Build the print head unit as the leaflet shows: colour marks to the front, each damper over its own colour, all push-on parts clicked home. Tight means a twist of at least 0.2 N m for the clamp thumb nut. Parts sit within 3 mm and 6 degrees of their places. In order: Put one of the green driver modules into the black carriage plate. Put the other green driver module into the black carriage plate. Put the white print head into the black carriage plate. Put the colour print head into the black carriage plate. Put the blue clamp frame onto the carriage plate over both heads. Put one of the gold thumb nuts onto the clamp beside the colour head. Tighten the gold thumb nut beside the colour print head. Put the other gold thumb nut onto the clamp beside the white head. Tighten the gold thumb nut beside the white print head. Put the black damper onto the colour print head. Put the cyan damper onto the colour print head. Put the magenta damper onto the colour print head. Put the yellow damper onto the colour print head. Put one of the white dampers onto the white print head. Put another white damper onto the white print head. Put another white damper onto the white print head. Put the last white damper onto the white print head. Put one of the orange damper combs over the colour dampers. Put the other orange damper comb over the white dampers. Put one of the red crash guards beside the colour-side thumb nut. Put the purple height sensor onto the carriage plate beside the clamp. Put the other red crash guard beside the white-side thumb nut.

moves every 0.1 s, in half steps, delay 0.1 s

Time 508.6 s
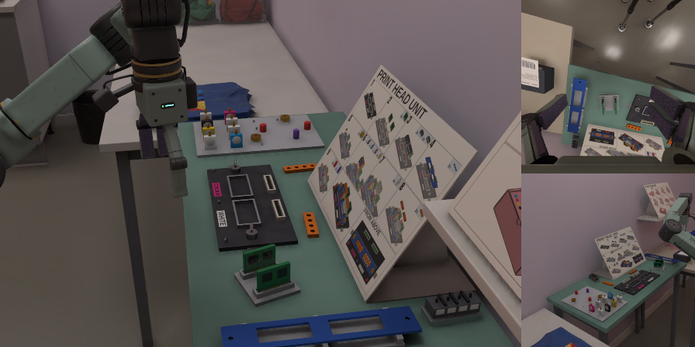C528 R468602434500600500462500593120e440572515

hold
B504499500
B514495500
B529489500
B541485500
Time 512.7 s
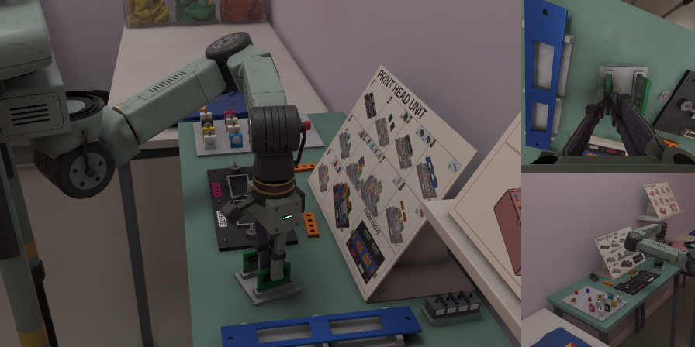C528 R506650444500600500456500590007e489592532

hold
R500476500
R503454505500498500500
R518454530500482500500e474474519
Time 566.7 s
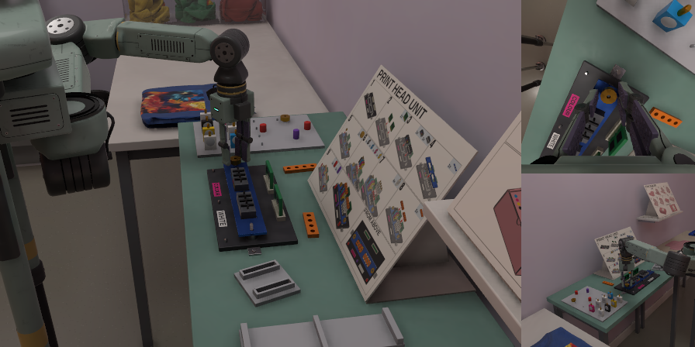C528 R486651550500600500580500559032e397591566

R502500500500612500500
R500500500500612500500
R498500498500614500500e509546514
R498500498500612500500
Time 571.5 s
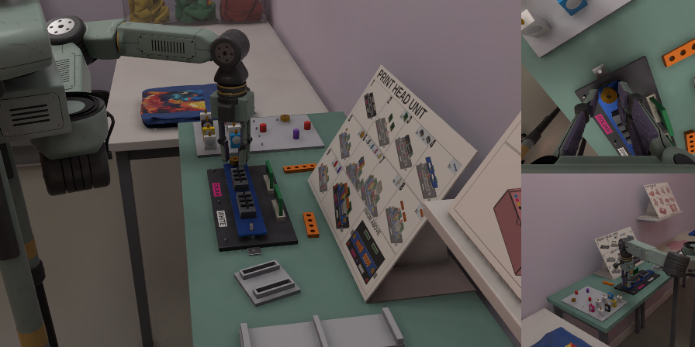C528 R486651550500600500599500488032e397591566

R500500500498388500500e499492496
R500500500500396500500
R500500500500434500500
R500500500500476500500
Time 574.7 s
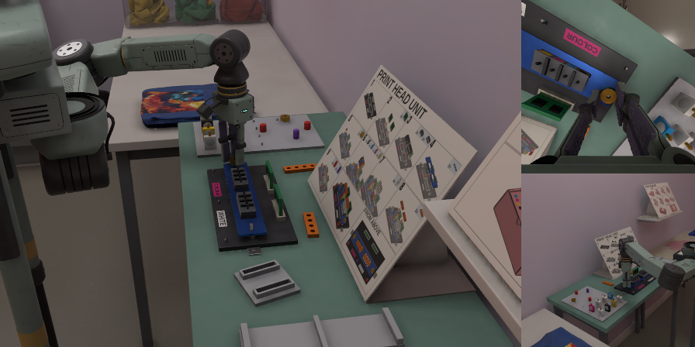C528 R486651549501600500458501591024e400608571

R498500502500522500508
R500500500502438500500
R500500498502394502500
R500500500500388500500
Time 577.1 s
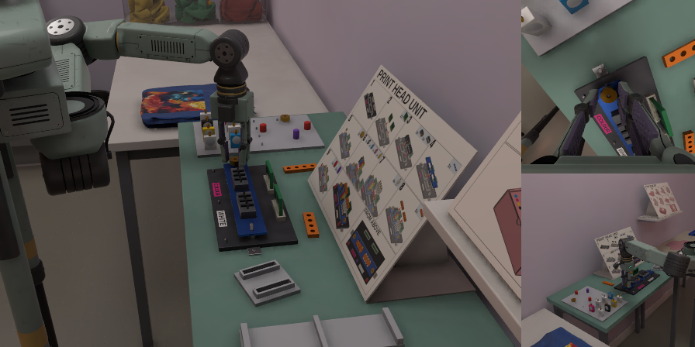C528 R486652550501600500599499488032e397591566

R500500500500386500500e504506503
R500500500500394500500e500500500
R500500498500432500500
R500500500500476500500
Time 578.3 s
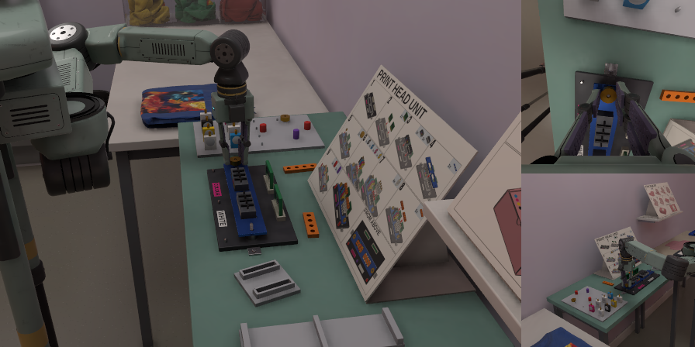C528 R486651549501600500600499507024e398598569

R500500500500614500490
R500500500500614500500
R500500500500612500500e502508502
R500500500500614500500
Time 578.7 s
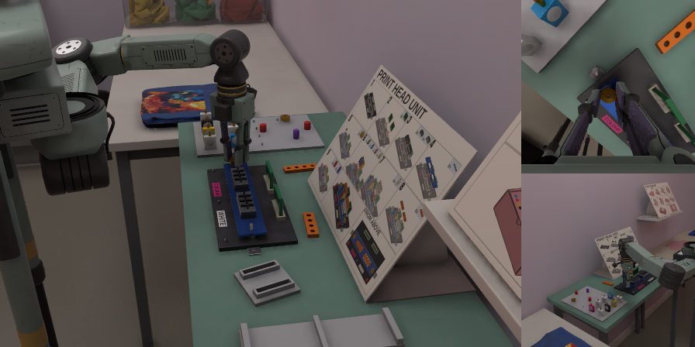C528 R486651550500600500572500431024e399605570

R500500500500614500500e504504501
R498500500500614500500e498492498
R498500498500612500500
R498500498502614500500e500498500
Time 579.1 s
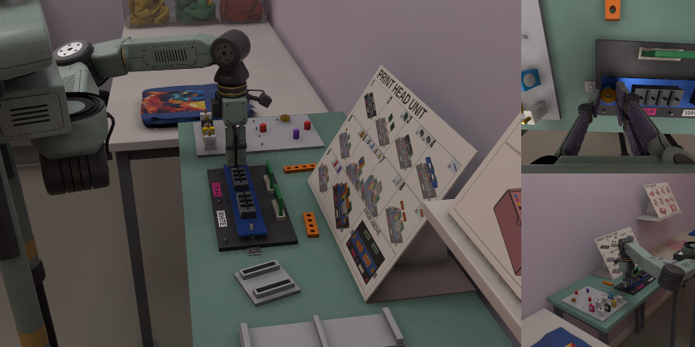C528 R486651550500600500498500400024e399605571

R498500498502614500500e500492498
R498500498500614500500
R498500498500612500500e498498500
R498500498500612500500e496494499
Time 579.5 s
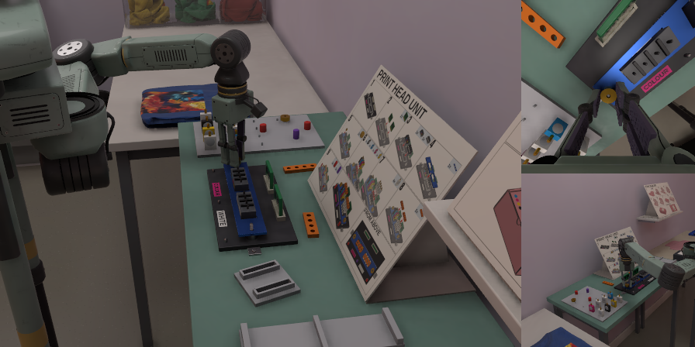C528 R486652550500600500425500434024e399605571

R496500499500614500500e500504500
R496500499500614500500e494498499
R496500499502612500500
R496500499502614500500e498498500
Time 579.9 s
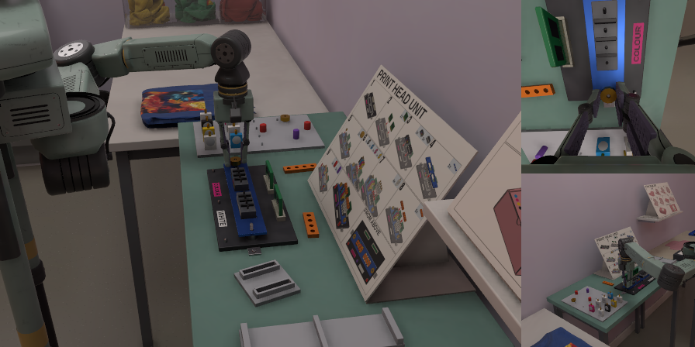C528 R487652550500600500401500511024e400605571

R496500499500614500500e498496498
R496500499500612500500
R496500499500612500500e494498499
R496500501500612500500e498494498
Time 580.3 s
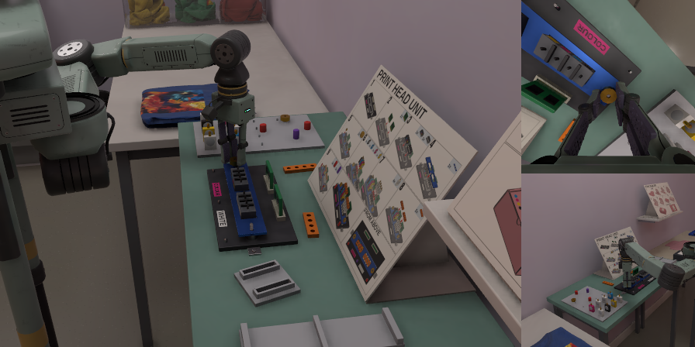C528 R487652549501600500441501581024e399605571

R498500502500598500510
R498500502500522502508
R498500502500438502500
R498500500500396500500
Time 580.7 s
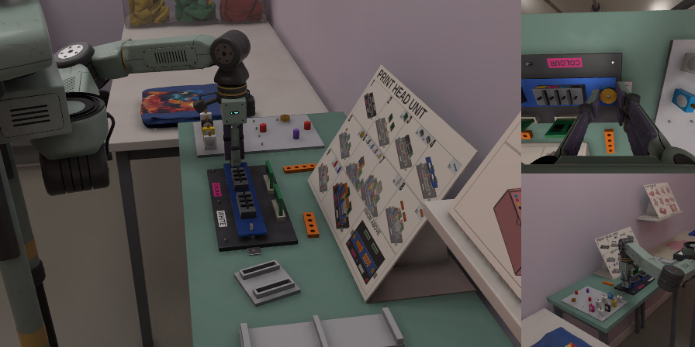C528 R486652550500600500476501597031e399604570

R500500500500386500500
R500500500500386500500e493454486
R500500500500390500500
R500500500500388500500
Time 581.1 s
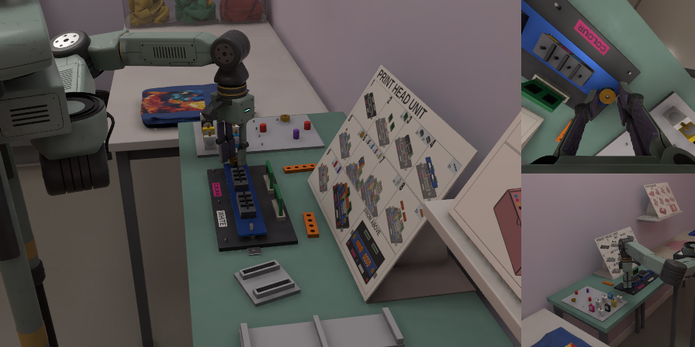C528 R486652550500600500413500549032e398596568

R500498500500386500500
R500500500498388500500e497486495
R500500500498386498500e496494497
R500500500500388500500e499508504
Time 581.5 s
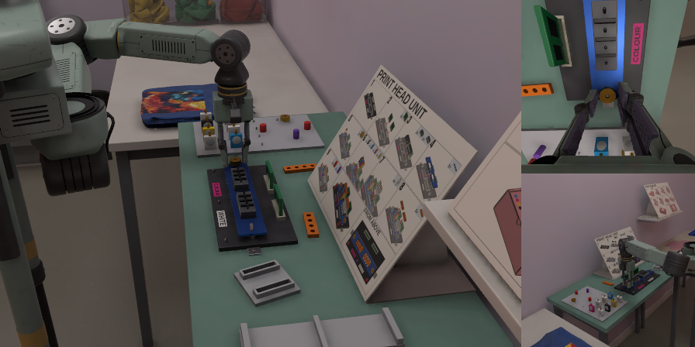C528 R486652549500600500405500469032e397591566

R500500500500388500500e500500500
R500500500500386500500e500502500
R498500500500388500500e498498498
R500500500500386500500e500504502
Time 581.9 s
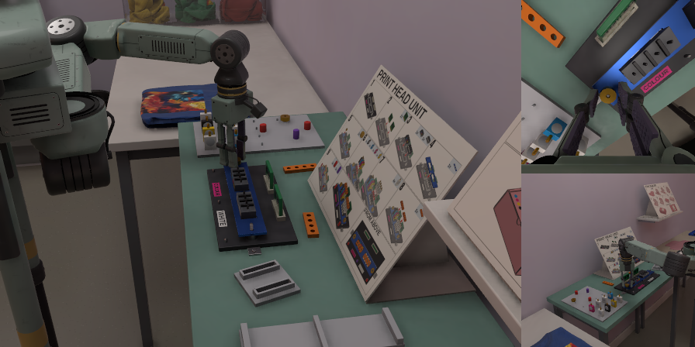C528 R486652550500600500459500409032e397591566

R500500500500388500500e500500500
R500500500498386500500e502506502
R500500500498388500500e500502500
R500500500500386500500e500494498
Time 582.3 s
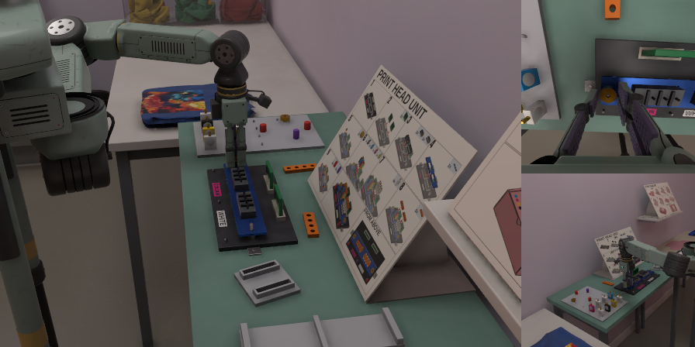C528 R486652550501600500538500408032e397592566

R500500500500386500500e502502500
R500500500500388500500e500500500
R500500500500388500500e502506502
R500500500500386500500
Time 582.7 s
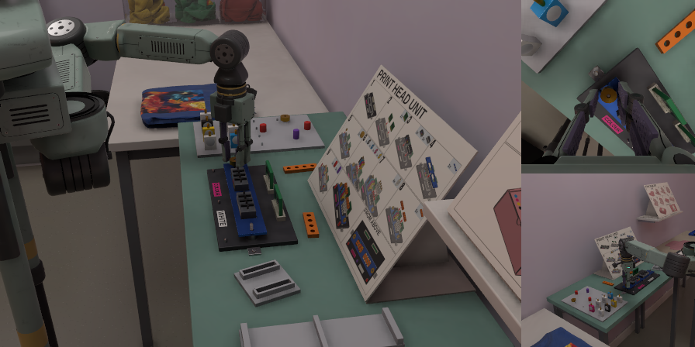C528 R486652550501600500594500466032e397591566

R500500500498386500500e500500500
R500500500498388500500e498500500
R500500500500396500500
R500500500500432502500
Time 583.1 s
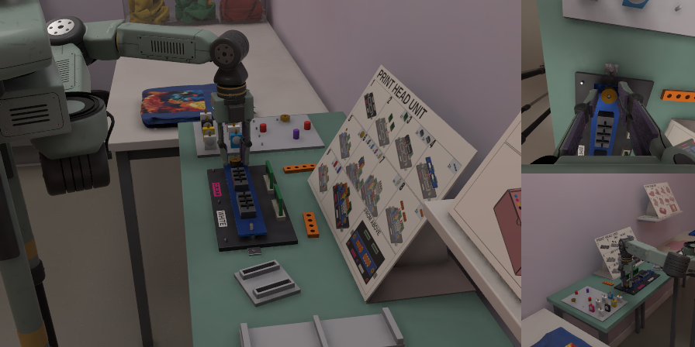C528 R486652550501600500589499545032e397589565

R500498500500474500500
R500500500
hold
R500500500500508500486
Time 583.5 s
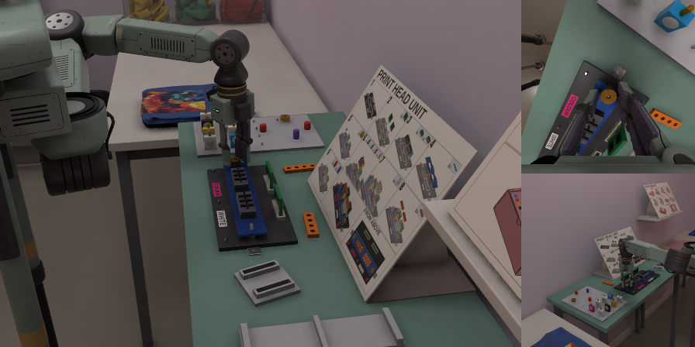C528 R486652550501600500578499563032e397587565

R500500500500546500500
R500500500500588500500
R500500498500608500500e507548518
R500500498500612500500
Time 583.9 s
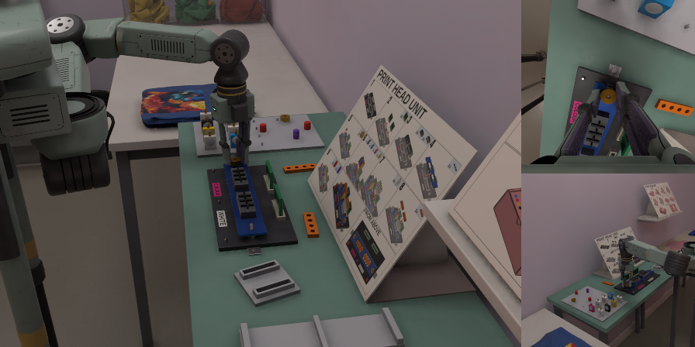C528 R486652550501600500597499525024e397594567

R498500498500614500500
R498500498500616500490
R498500498500614500500
R498500498500614500500
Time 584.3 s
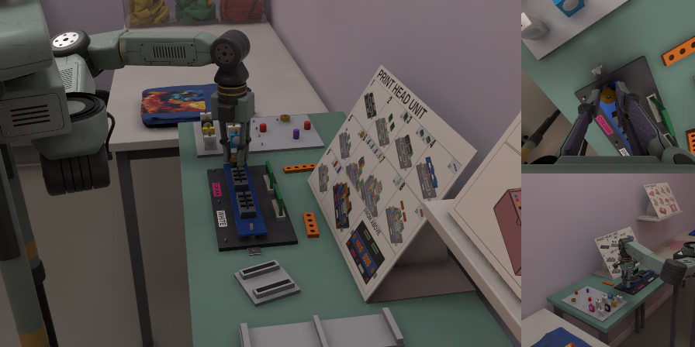C528 R486652550501600500584499446024e399602570

R498500498500612500500e503518505
R498500498500614500500e502502500
R496500497500612500500
R496500499502614500500e496500499
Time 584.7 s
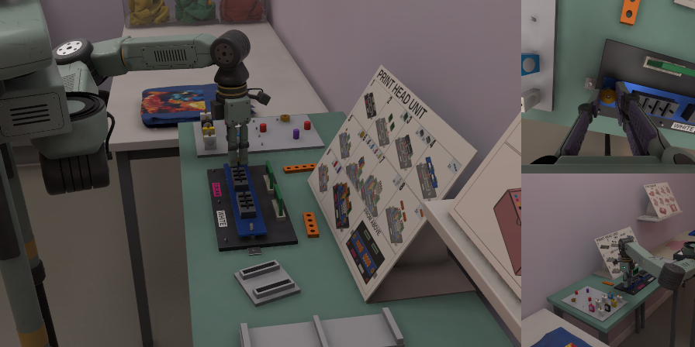C528 R487652550501600500517500402024e399605571

R496502499502612502500e500498500
R496502499502614502500e504502501
R496500499502614502500e496492499
R496500499502614500500
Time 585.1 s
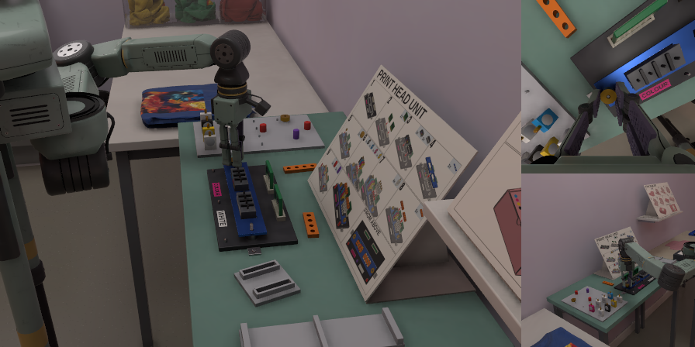C528 R487652550501600500440500420024e399605571

R496500499502612500500e496496499
R496500501502612500500e498492498
R496500501502612500500
R498500502502610500500e500494498
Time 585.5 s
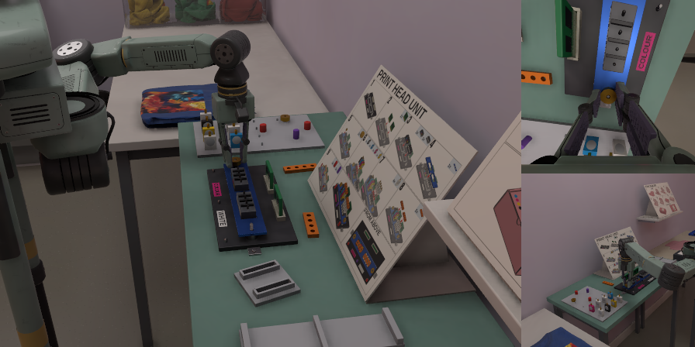C528 R486652549501600500401501490024e399606571

R498500502502614500500e498492498
R498500502502612500500
R498500502500612500500e498500500
R498500502500612500500e498492498
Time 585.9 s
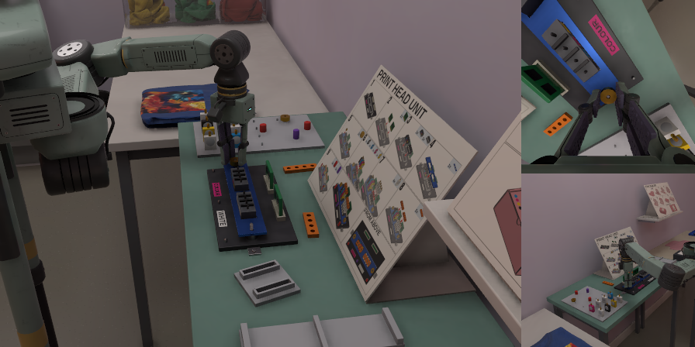C528 R486652549501600500425501566024e399605571

R500500502502612500500
R500500502502598500510
R500500502500522500508
R500502500500440500500
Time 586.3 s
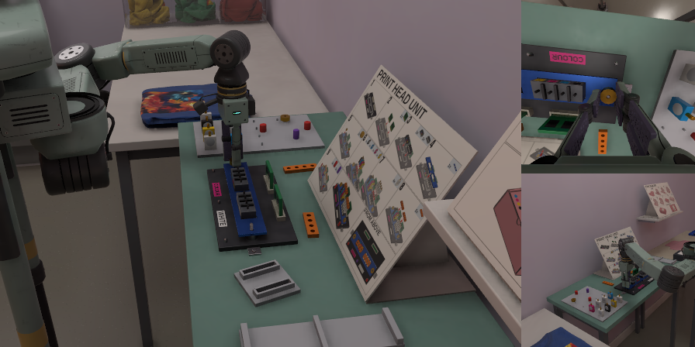C528 R486652550500600500486500599027e400608571

R500500500500396500500
R500500500500388500500
R500500500500384500500
R500500500500386500500
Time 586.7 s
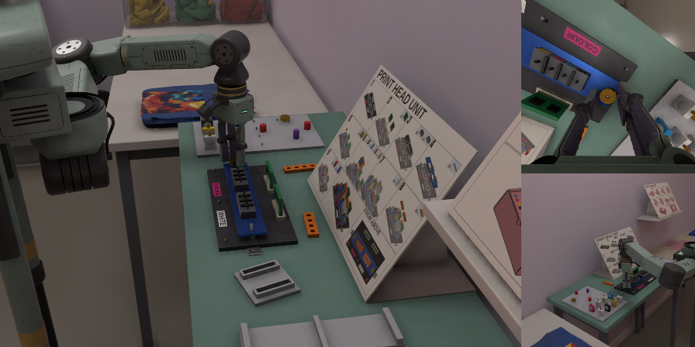C528 R486652550500600500423500564032e398601569

R500500500500388500500e493456486
R500500500500388500500
R500498500498386500500
R500500500498388500500e495486495
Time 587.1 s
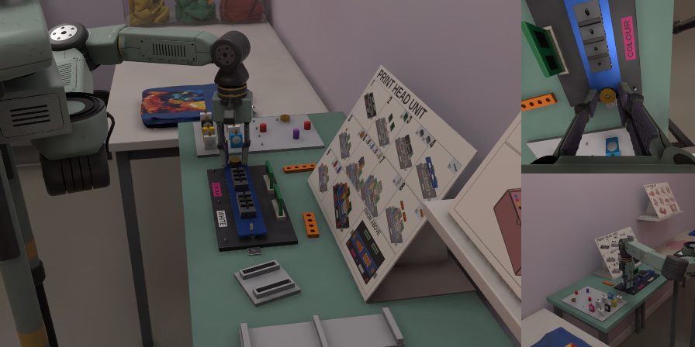C528 R486652550500600500401500487032e397592567

R500500500500386500500e496492497
R500500500500386500500e498500500
R500500500500388500500e498498500
R500500500500388500500e499508504
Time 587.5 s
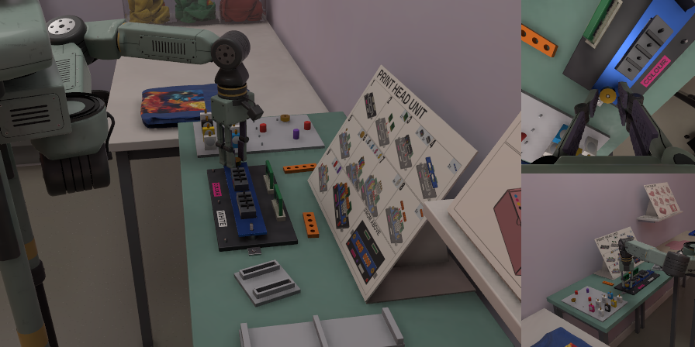C528 R486652550500600500443500418032e397591566

R500500500500386500500e500502502
R500500500500388500500e498492498
R500500500500388500500e500496498
R500500500500386500500e498500500
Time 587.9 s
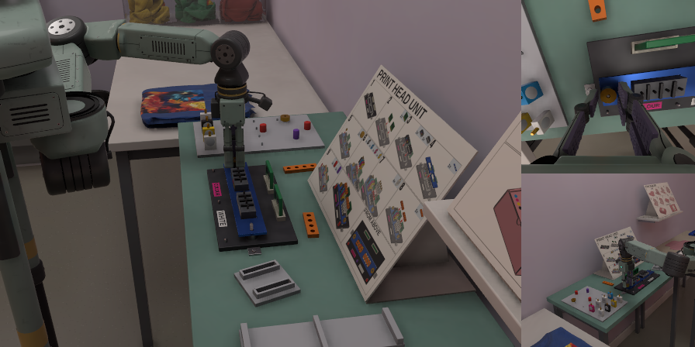C528 R486652550500600500522500403032e397591566

R500500500500388500500e500506502
R500500500500386500500e496502501
R500500500500386500500e502506502
R500500500498386500500
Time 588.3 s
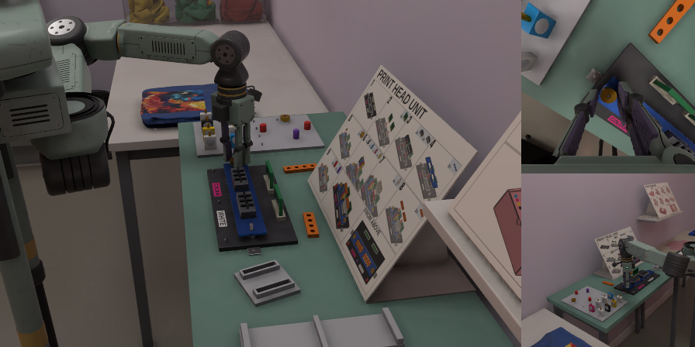C528 R486652550500600500587500450032e397591566

R500500500498386500500e500502500
R498500500500388500500e500500500
R500500500500388500500e501510504
R500500500500394500500e502502500
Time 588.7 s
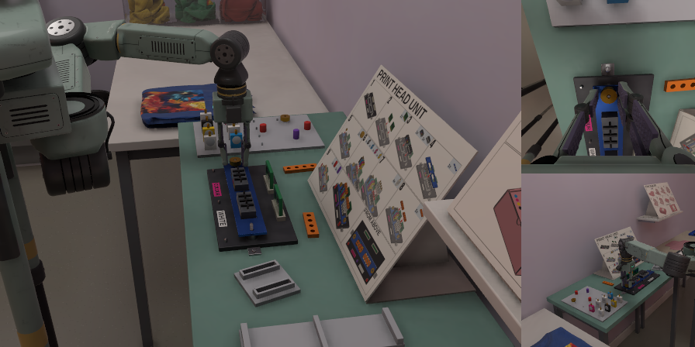C528 R486652550501600500596499530032e397591566

R500500500500432500500
R500500500500474500500
hold
hold
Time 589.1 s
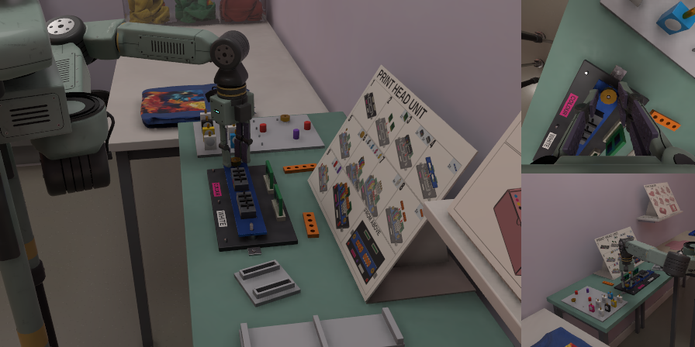C528 R486652550501600500575499566032e397591566

R500500500500546500486
R500500500500590500500
R500500500500608500500
R500500500500606500500e507542514
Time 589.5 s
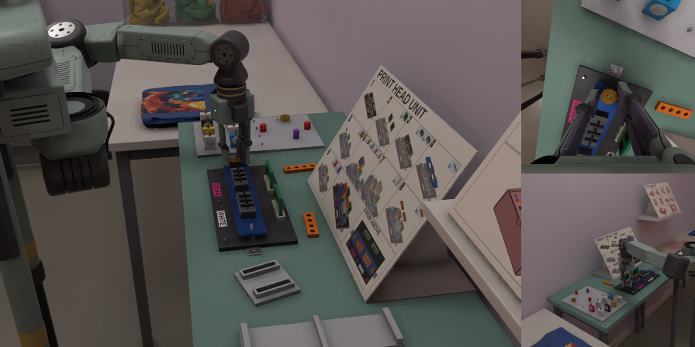C528 R486652550501600500596499529025e397596568

R500500500502608500500
R500500500500608500500
R500500500500610500500
R498500498500610500490
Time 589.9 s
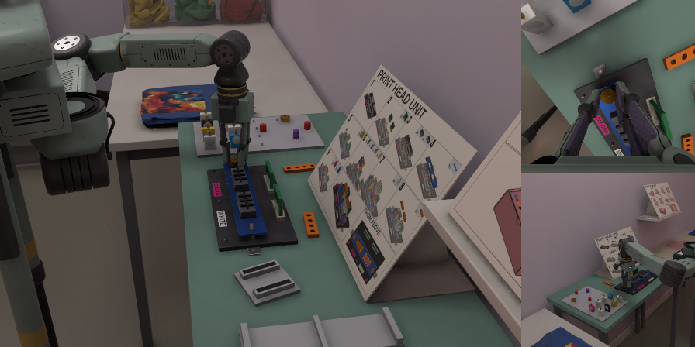C528 R486652550500600500588500453024e399604570

R498500498500606500500e500502500
R498500498500608500500
R498500498500608500500e496496499
R498500498500608500500e500492498
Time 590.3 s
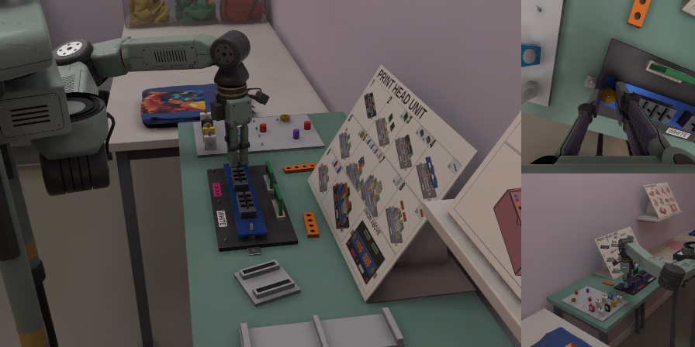C528 R486652550501600500528500404024e399605571

R498500498500608500500
R498500500502608500500e500502500
R496500499502610500500e498492498
R496500499502602500500
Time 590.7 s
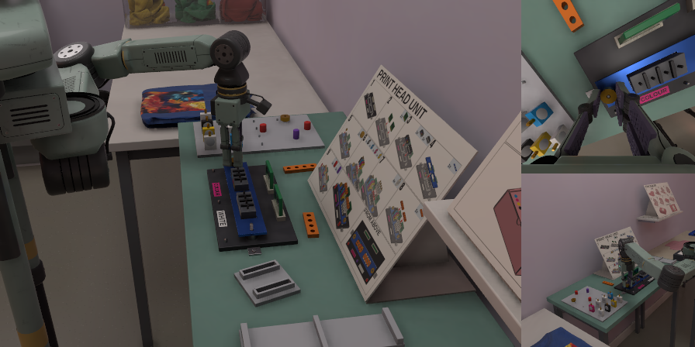C528 R487652550501600500452500412024e399605571

R496500499502584500500e502504500
R496500499502560500500e495480495
R496500499502550500500
R496500499502546500500
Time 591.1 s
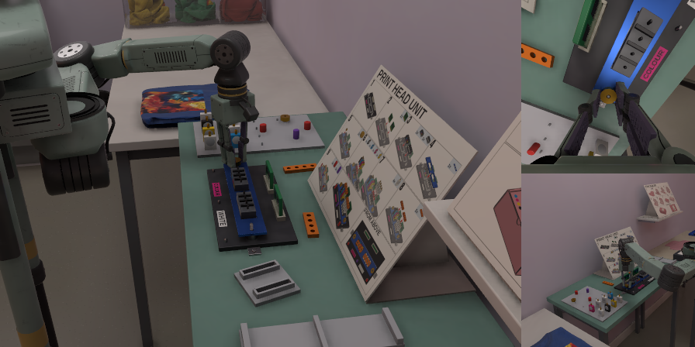C528 R487652550501600500412501452024e399604570

R496500499500546502500
R496500499500546502500
R496500499500546500500
R496500499500544500500e496492497
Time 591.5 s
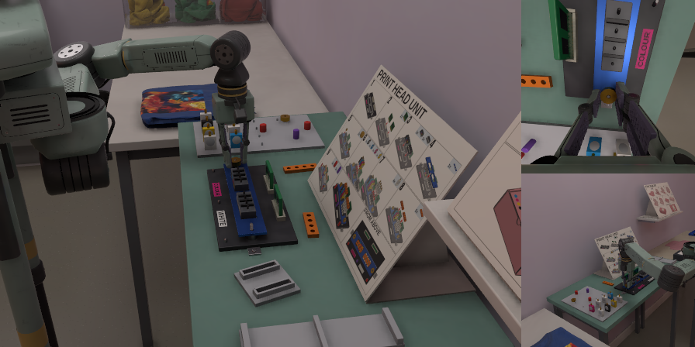C528 R487652550501600500401501484024e400607571

R496500499500534502500e495476495
R498500502502524502500e495474495
R498500502502518500500
R498500502500516500500
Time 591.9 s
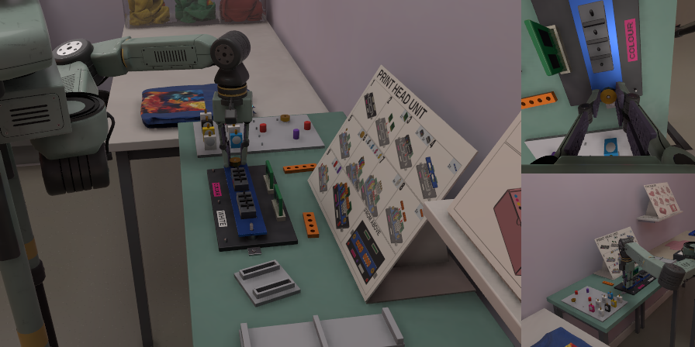C528 R486652549501600500400501507024e399604570

R498500502500516500500
R498500502500516500500
R498500502502516500500
R500500500500498500500
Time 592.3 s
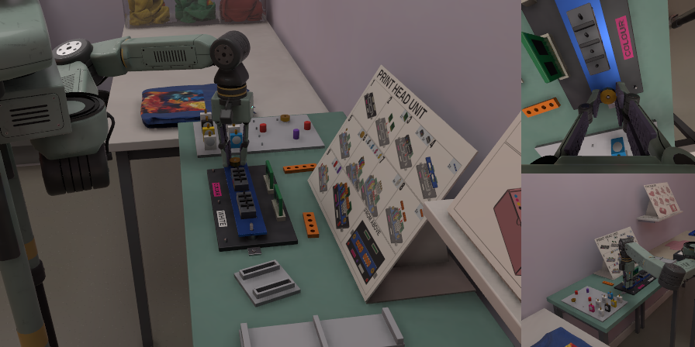C528 R486652549501600500402501518024e399605570

hold
hold
hold
hold
R500500500500518500500
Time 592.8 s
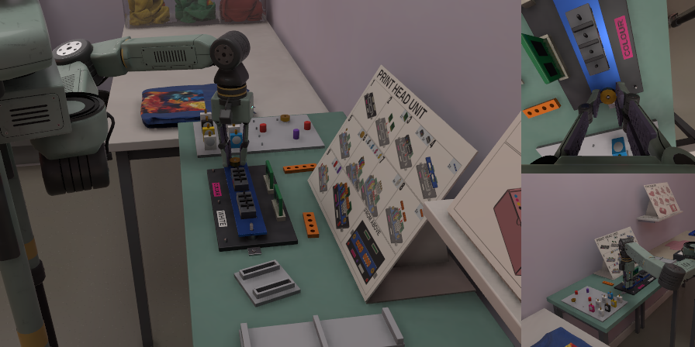C528 R486652549501600500401501516024e399604570

R500500500500534500500
R500500500500528500500
hold
hold
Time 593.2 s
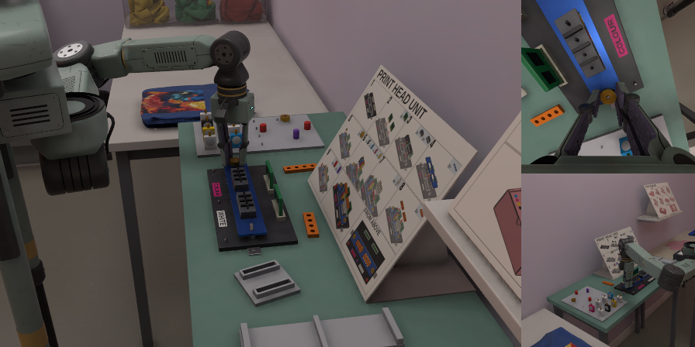C528 R486652549501600499405501531024e399606571

R500500500500502500510
hold
hold
hold
